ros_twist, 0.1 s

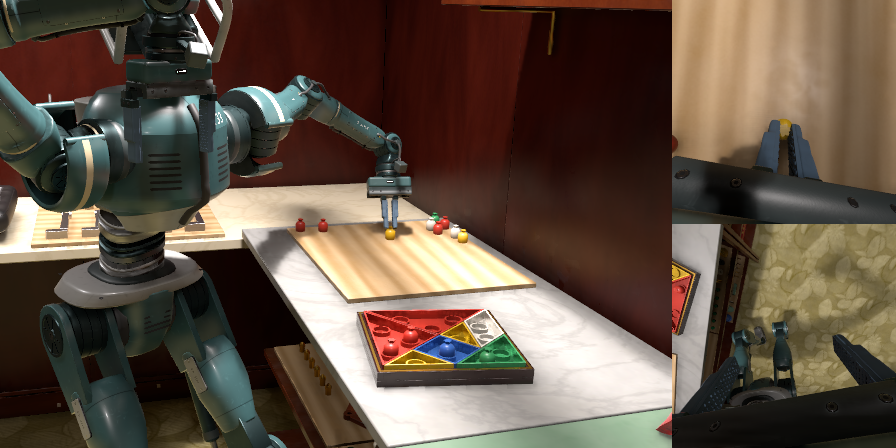R 355 -217 399, 0 0 -100, 0 -100 0, 110. L 43 702 51, 32 -28 -90, -68 -73 -1, 11. Base. Camera 1242 -884 600, -63 73 -27, 75 66 3

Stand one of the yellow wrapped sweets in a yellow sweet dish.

right_twist: {linear: {x: 0.000, y: 0.000, z: 0.000}, angular: {x: 0.00, y: 0.00, z: 0.00}}
right_gripper: {position: 0.110}
left_twist: {linear: {x: 0.000, y: 0.000, z: 0.060}, angular: {x: 0.00, y: 0.00, z: 0.00}}
left_gripper: {position: 0.000}
cmd_vel: {linear: {x: 0.000, y: 0.000}, angular: {z: 0.00}}
